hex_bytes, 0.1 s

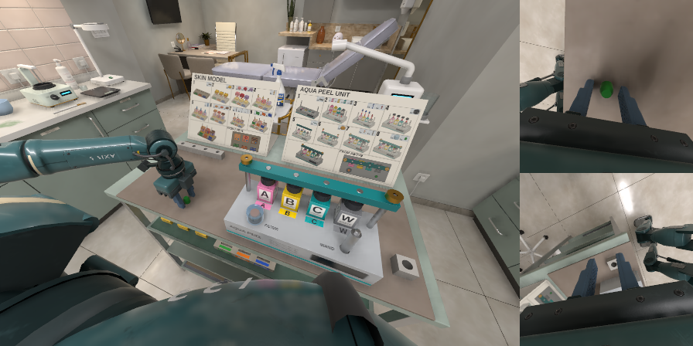R 444 246 90, 0 100 0, -52 0 -85, 31. L -239 448 355, 0 100 0, 37 0 93, 40. Base. Camera 472, 0 68 73, 100 0 0

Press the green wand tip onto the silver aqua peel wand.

800800800800800800B7D802805803800800800E87800800800
